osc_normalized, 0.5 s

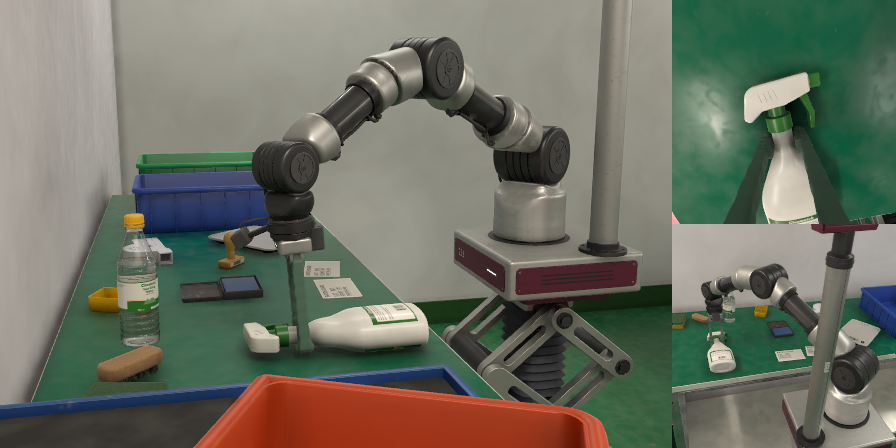R 581 369 874, -8 -1 -100, 2 -100 1, 27. Camera 745 1422 1269, -20 -96 -20, -98 20 0

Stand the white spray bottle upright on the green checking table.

[-0.094, 0.045, 0.308, 0.018, -0.288, 0.071, 1.00]
